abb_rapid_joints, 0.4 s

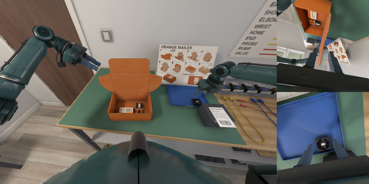R joints 103 60 -121 87 93 -63 32, 518 -401 922, 16 -2 -99, -11 -99 0, 55. L joints 66 45 -40 76 113 -94 122, 529 209 1120, 0 -79 -61, 100 0 -1, 32. Torso joints 424. Base. Head 0 45. Camera 111 0 1354, 71 0 -71, 0 -100 0
T_ROB_R: MoveAbsJ [102.7,60.3,-121.2,86.6,92.5,-62.5,31.5], vmax, fine, tool0;
T_ROB_R: g_MoveTo 55.3;
T_ROB_L: MoveAbsJ [66.5,45.0,-39.5,76.4,112.6,-93.7,121.8], vmax, fine, tool0;
T_ROB_L: g_MoveTo 32.1;
Set_torso [423.7];
Set_base [0.0,0.0,0.0];
Set_head [0.1,45.0];

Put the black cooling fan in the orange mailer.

T_ROB_R: MoveAbsJ [99.4,60.9,-121.7,87.5,90.5,-59.1,31.8], vmax, fine, tool0;
T_ROB_R: g_MoveTo 72.3;
T_ROB_L: MoveAbsJ [66.5,44.9,-39.5,76.4,112.6,-93.7,121.8], vmax, fine, tool0;
